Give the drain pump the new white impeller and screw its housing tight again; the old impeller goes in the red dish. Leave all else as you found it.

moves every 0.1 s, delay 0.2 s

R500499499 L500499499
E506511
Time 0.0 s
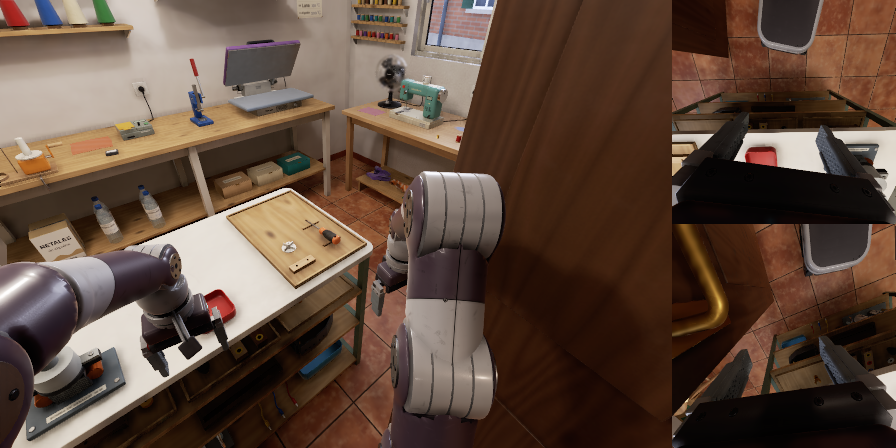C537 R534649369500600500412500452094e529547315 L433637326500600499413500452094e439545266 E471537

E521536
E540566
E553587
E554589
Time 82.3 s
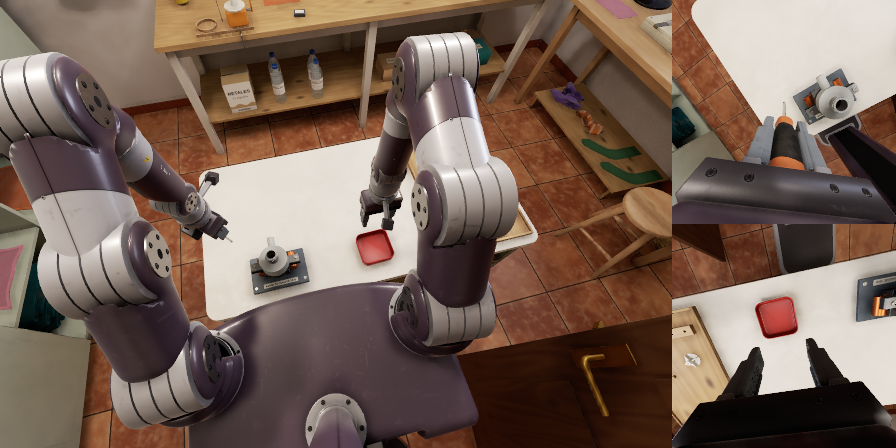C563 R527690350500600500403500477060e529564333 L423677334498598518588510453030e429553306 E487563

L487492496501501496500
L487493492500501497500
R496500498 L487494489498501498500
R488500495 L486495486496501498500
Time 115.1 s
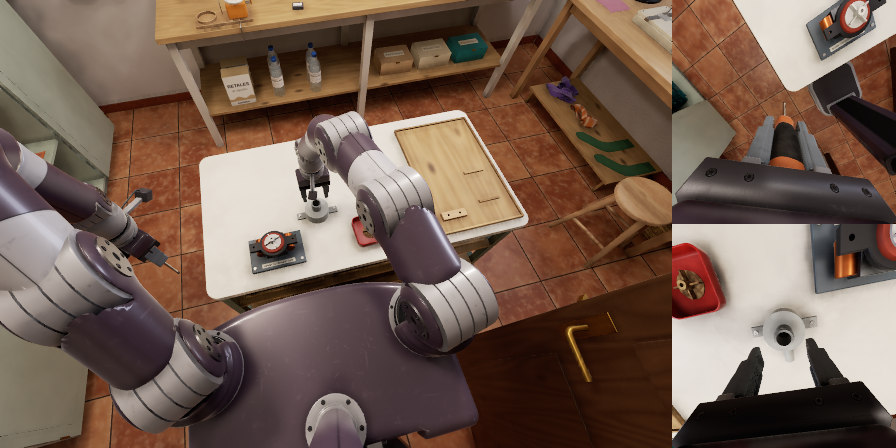C563 R482715385500600500403500476060e503605343 L394668312500600500589500454030e413547291 E487563

R501531499
R501534499
R501526499
R501515499
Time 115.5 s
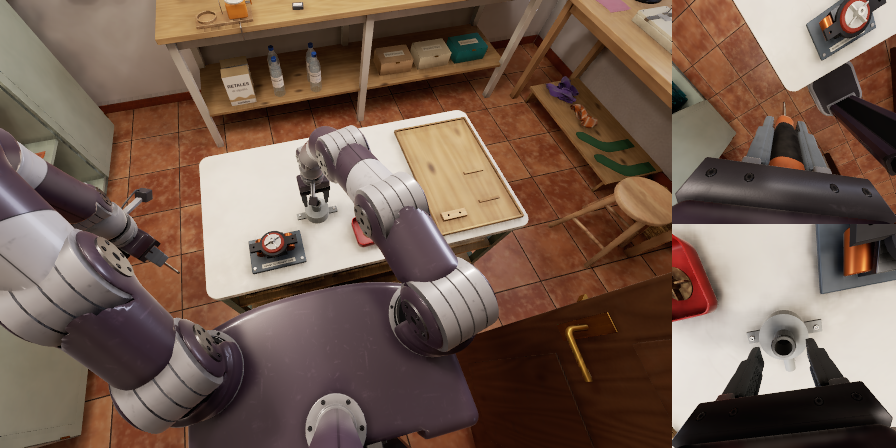C563 R482725385501600500403500476060e503613343 L394668312500600500589500454030e413547291 E487563

R501506499
hold
hold
R501499499500501500460
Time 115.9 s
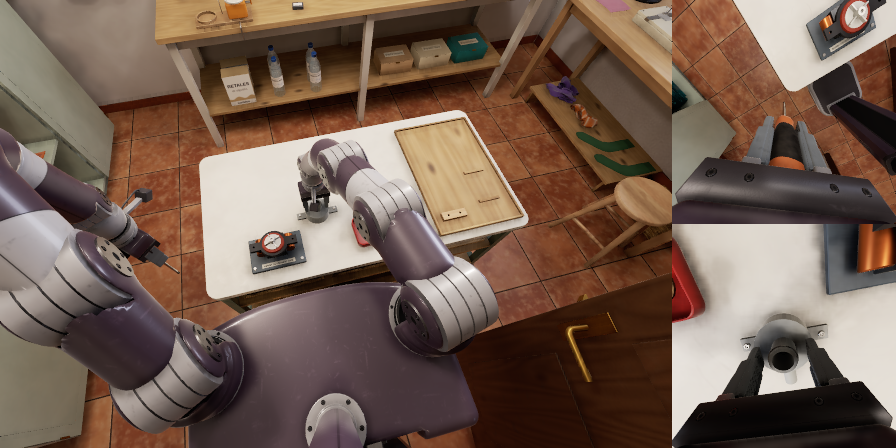C563 R482731385500600500403500476060e503622343 L394668312500600500589500454030e413547291 E487563

R501499499500501500460
R501499499500500501460
R501499499500500501490
R501498499500500500490
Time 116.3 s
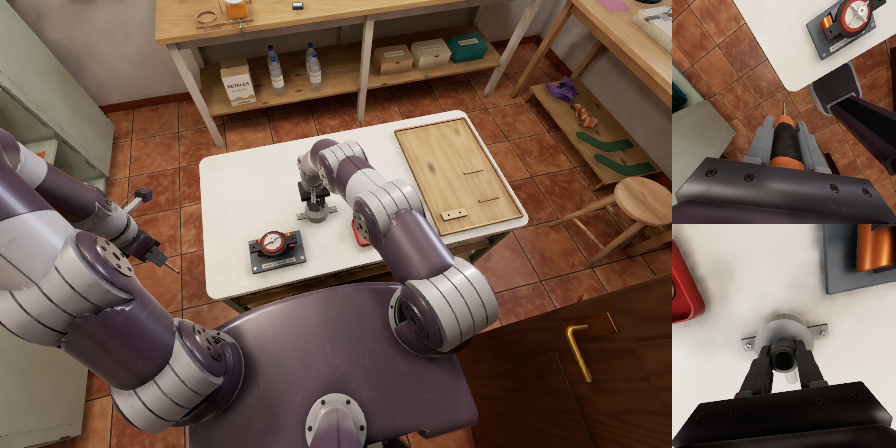C563 R482731385500600500403500477033e503622343 L394668312500600500589500454030e413547291 E487563

R501490499500500500490
R501479500
R501464500
R501451498
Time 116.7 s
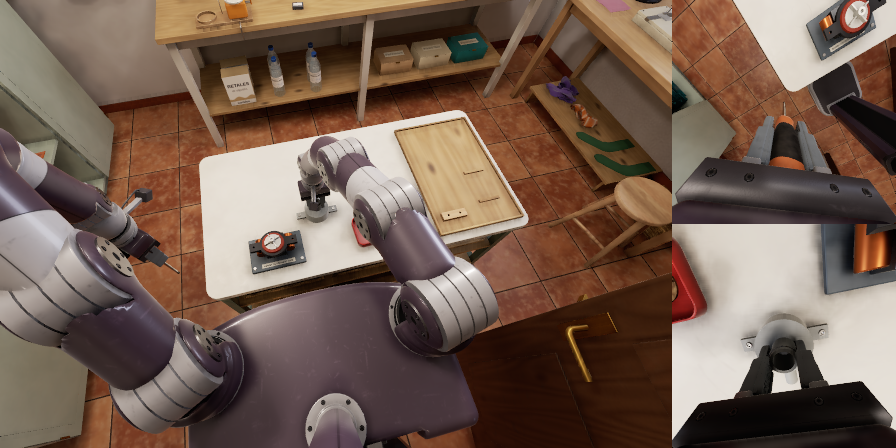C563 R482728385500600500403500477033e503620343 L394668312500600500589500454030e413547290 E487563

R499444496
R495446491
R487455483
R478464474
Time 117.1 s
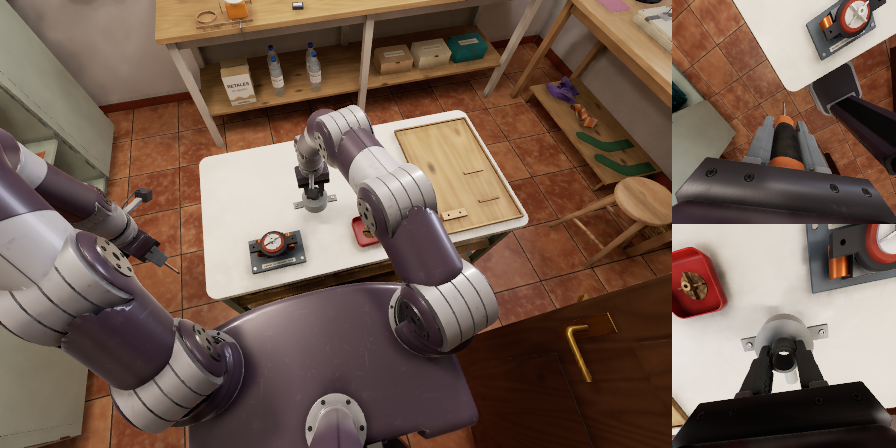C563 R481708384500600501403500477033e503601343 L394668312500600499589500454030e413547291 E487563

R470479466
R465491461
R463497459
R463500458
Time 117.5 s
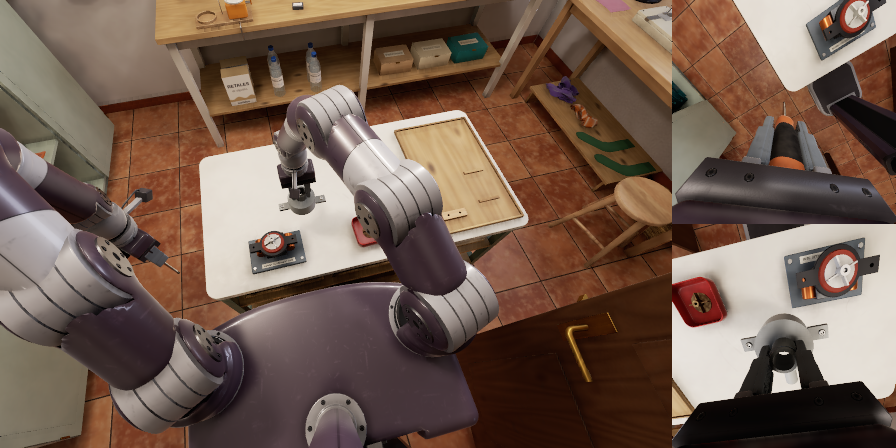C563 R470696373500600500403500477033e497586336 L394668312500600499589500454030e413547291 E487563

R464501459
R466502461
R473501469
R482500479
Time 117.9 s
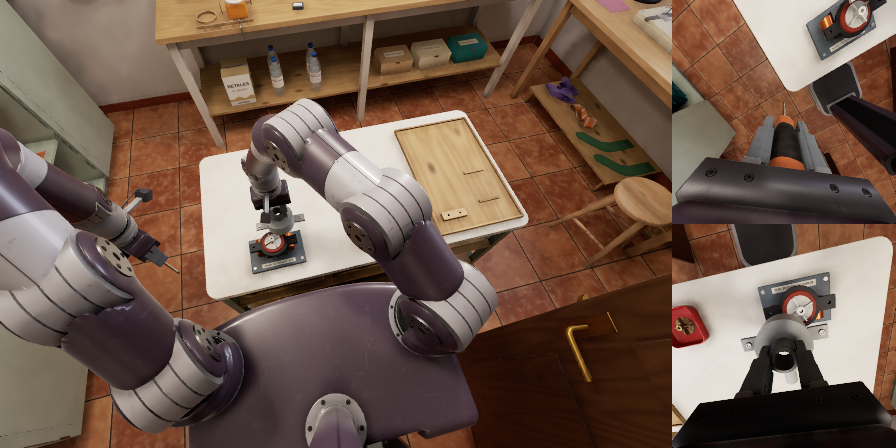C563 R455696356500600500403500477033e487584326 L395668313500600500589500454030e413547291 E487563

R491500489
hold
R501499499
hold
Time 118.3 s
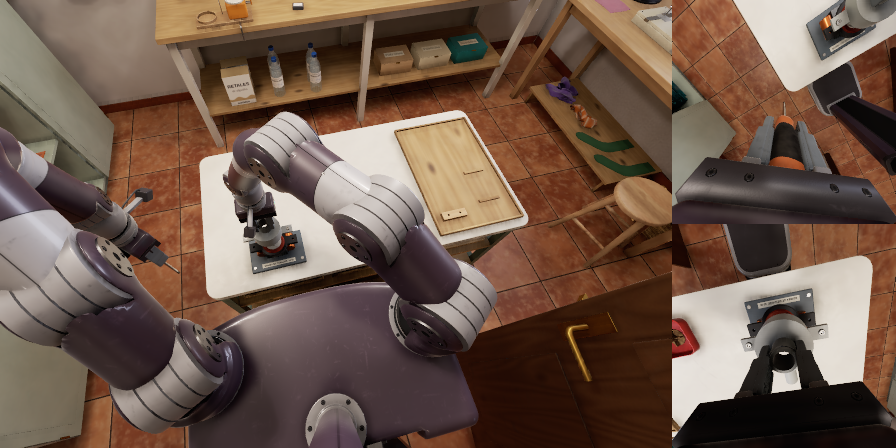C563 R447697348500600500403500477033e482584320 L395668313500600500589500454030e414547291 E487563

hold
R503506498
R506514497
R506521497
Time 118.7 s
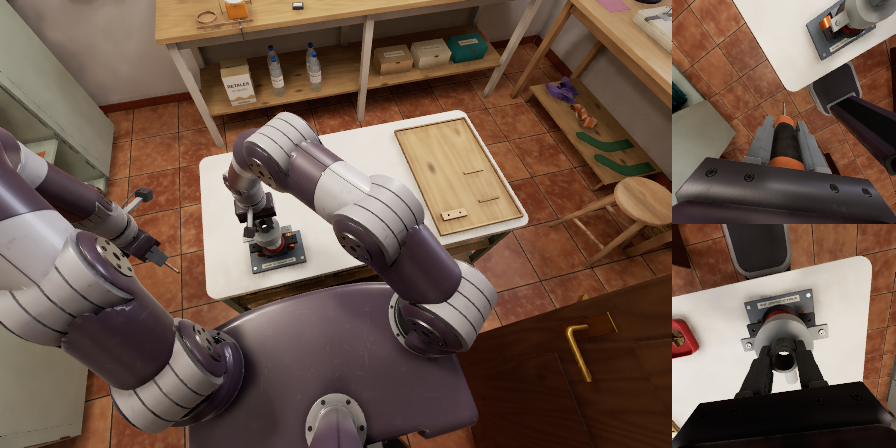C563 R447697348500600500403500477033e481584320 L395668313500600500589500453030e413547291 E487563

R505523498
R504521498
R502516499
R501509499
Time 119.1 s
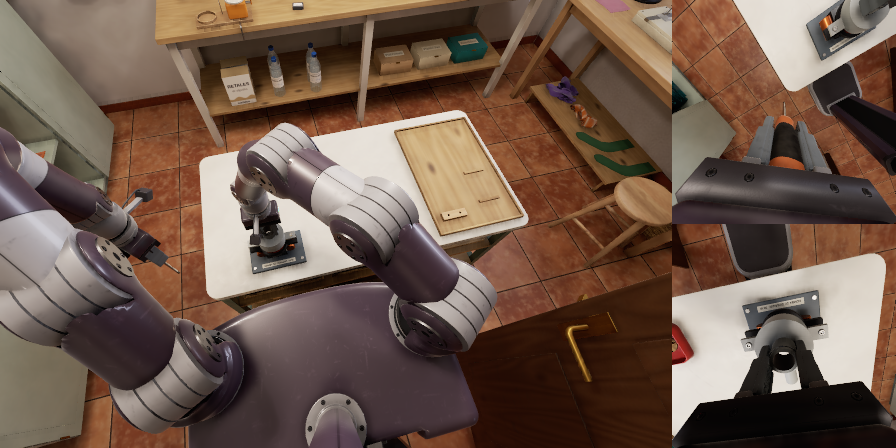C563 R449707347500600499403500477033e480591321 L395668313500600500589500454030e413547291 E487563

R501504499
hold
hold
R501500499500500500527
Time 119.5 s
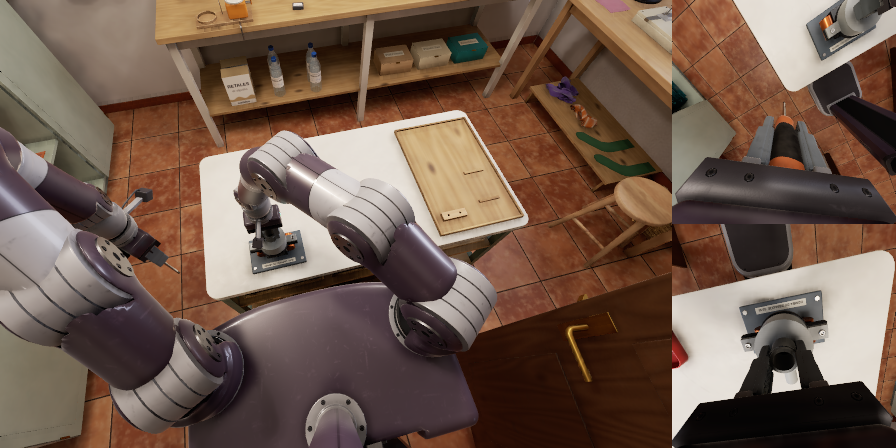C563 R449711347500600500403500477033e480595322 L395668313500600500589500454030e413547291 E487563

hold
hold
hold
R502498499
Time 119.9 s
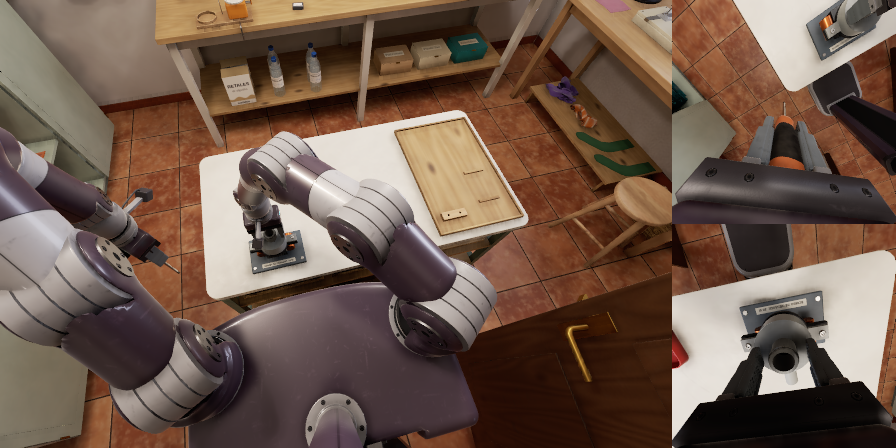C563 R449711347500600500403500477060e480595322 L395668313500600500589500454030e413547291 E487563

R502491499
R504481500
R513472500
R523467500
R536472500
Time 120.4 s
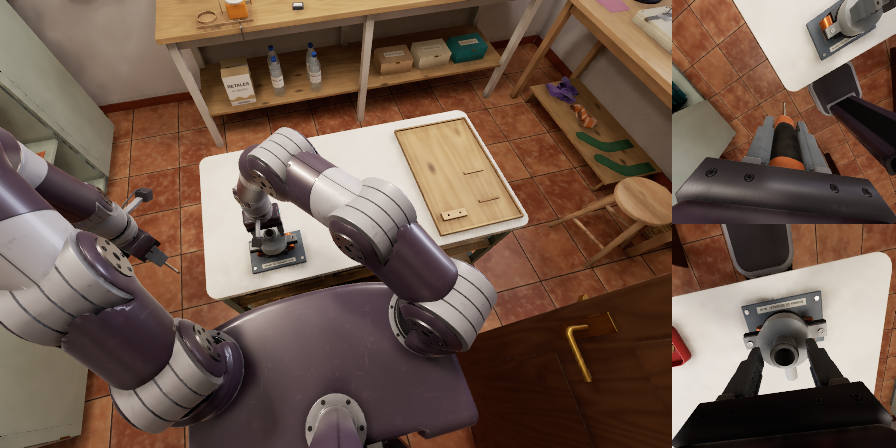C563 R450707347500600500403500477060e480592321 L395668313500600500589500454030e414547291 E487563

R547482500 L503498500
R553490500 L509499504500499500500
R555493501 L518500510500498500500
R555494501 L531500519501497500500
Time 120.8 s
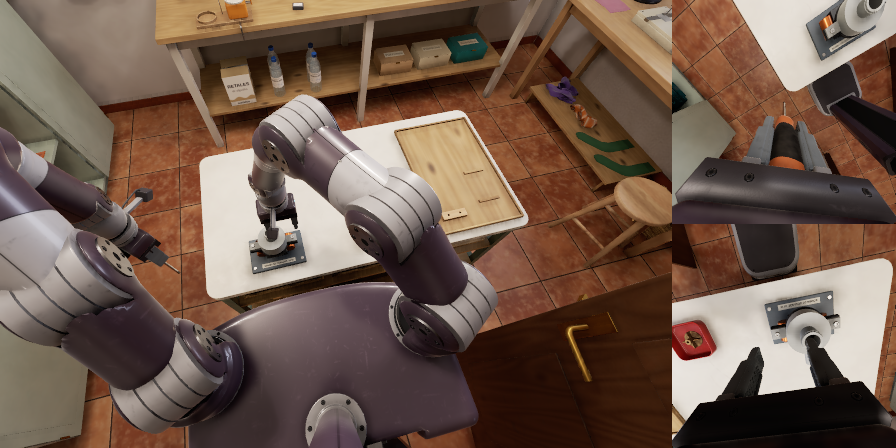C563 R464696348500600500403500477060e489578323 L395668313500600500589500454030e414547291 E487563

R556494501 L542500526501496500500
R555495500 L547500529500496500500
R556495500e532489513 L548500530501496499500e517501512
R555494501 L548501530501495499500
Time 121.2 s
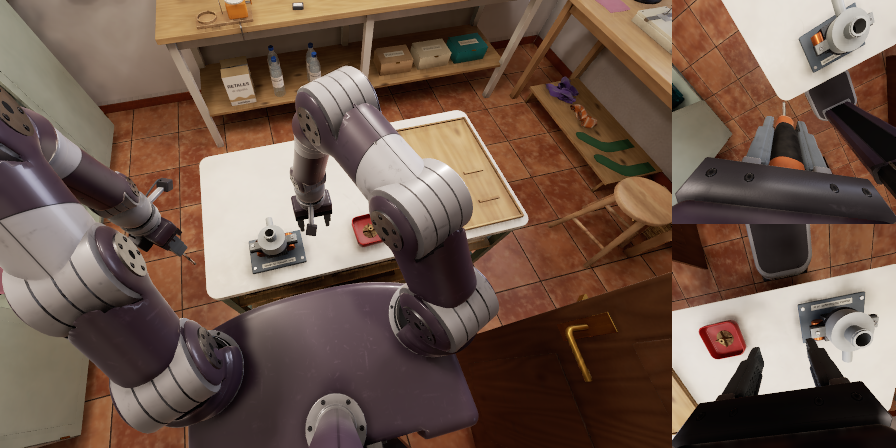C563 R486693349500600500403500477060e502571327 L406669320499600500591501457030e421547296 E487563

R554494501 L547505530501495500500
R553495500 L540514527501495499500
R550496500500500500500 L531524523501495499500
R539496500 L519533516501495499500
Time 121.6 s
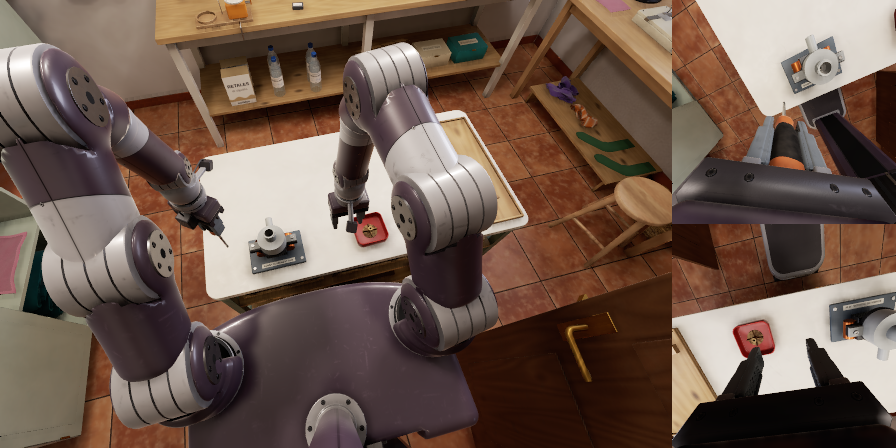C563 R509691349500600500403500477060e516566331 L426670334499600500593501464030e434550305 E487563

R526497500 L508537509
R512498499 L500528503501498499500
L498516500
R500499498 L499506498
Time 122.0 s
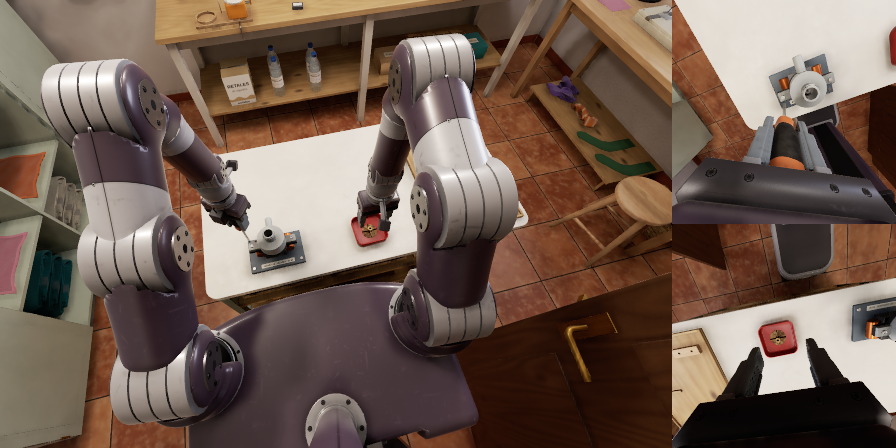C563 R526690350499600500403499477060e528564332 L434683341500600500595500470030e437561315 E487563

hold
hold
hold
hold
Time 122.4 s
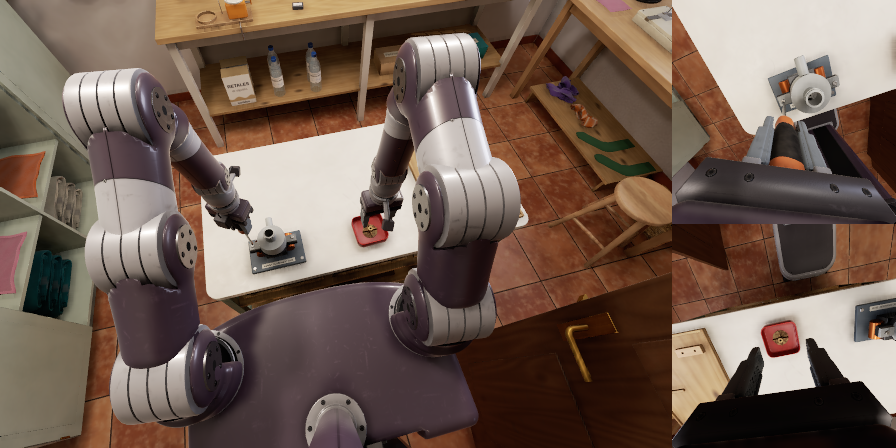C563 R527689350500600500403500477060e530564333 L435688341500600500596500471030e438565318 E487563

hold
R499499499 L498499499
R499499499 L498499499
hold
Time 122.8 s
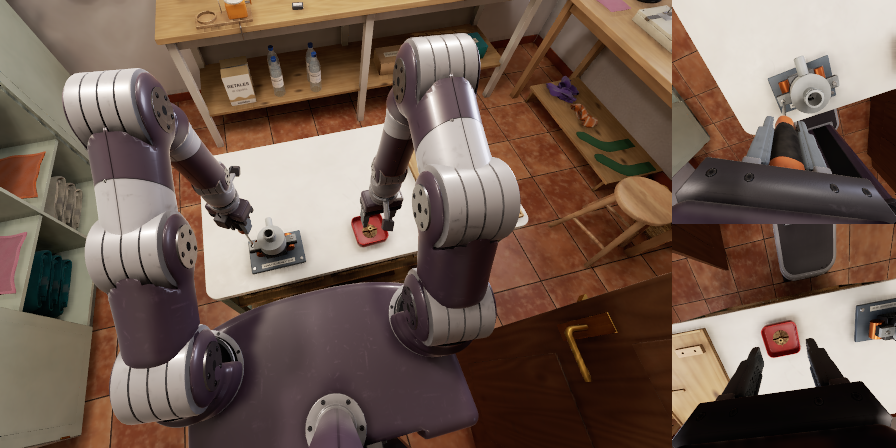C563 R527690350500600500403500477060e529564333 L434688341500600500596500471030e437565318 E487563

hold
L499500498
L499502497
L500504497
L500505498500504500500
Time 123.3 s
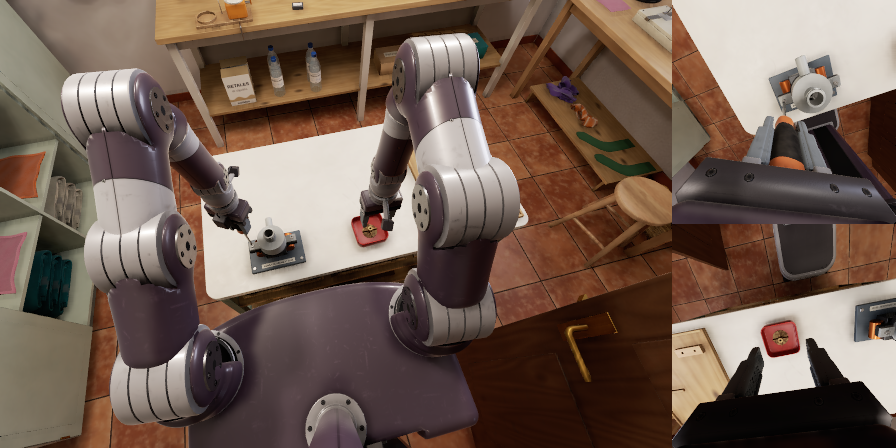C563 R527689350500600500403500477060e529564333 L434688341500600500596500471030e437565318 E487563

L500505499500524500500
L500506499500547501500
L500505498500558501500
L500506498500559501500
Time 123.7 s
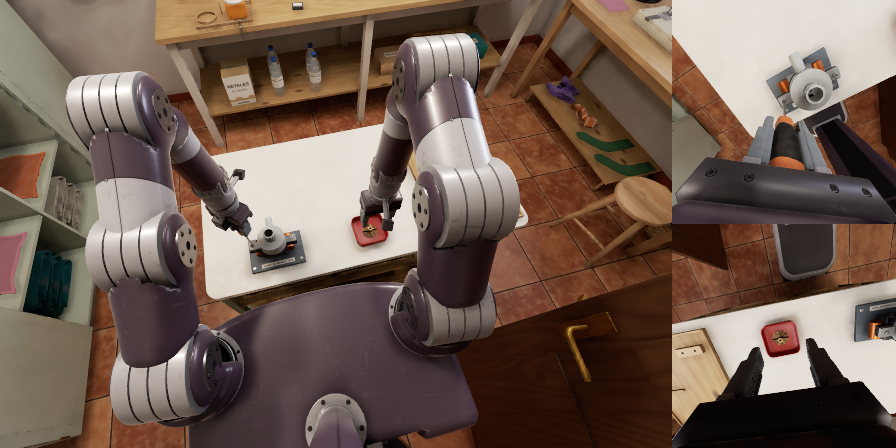C563 R527689350500600500403500477060e529564333 L434690341500600500586500448030e436566319 E487563

L499506498499560500500
L499506498499560500500
L499506497500560501500
L500506497500561501500
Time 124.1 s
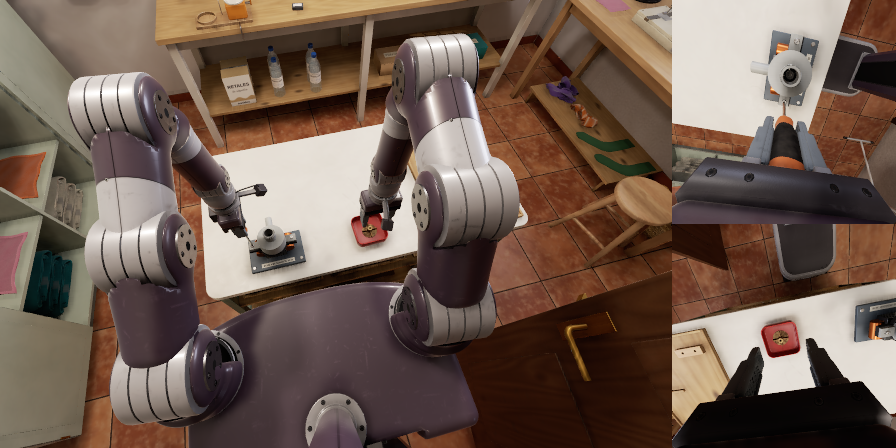C563 R527690350500600500403500477060e529564333 L434690342500600500515500401030e436567320 E487563

L499506498500560501500
L499506498499559501500
L499506498499560501500
L499506498500560501500
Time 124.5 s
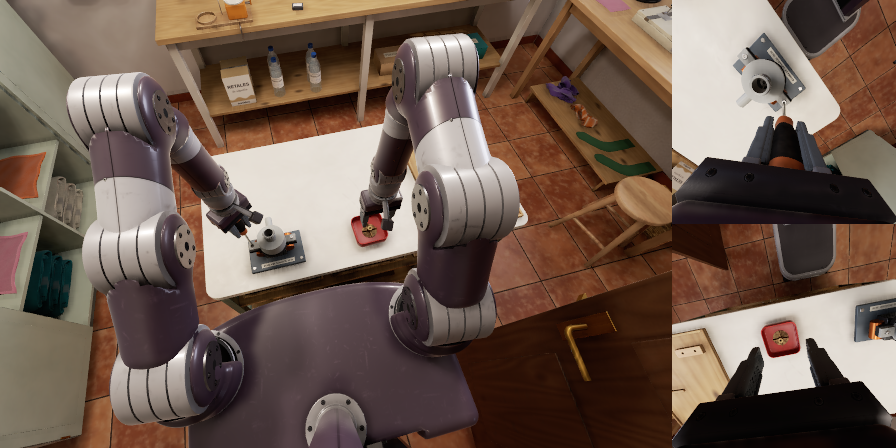C563 R527690350500600500403500477060e528564333 L433690342500600501432501426030e436566319 E487563

L499506497500560501500
L499506498500560501500
L499506498500561501500
L499506498500560501500
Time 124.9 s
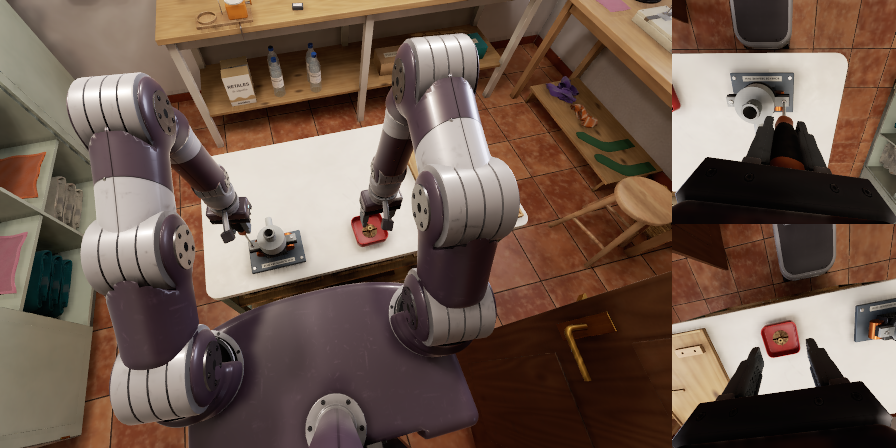C563 R527690350500600500403500477060e529564333 L434690342500600501400500506030e436567319 E487563

L499506498500560501500
L499506498500559501500
L499506498500560501500
L499506499500560501500
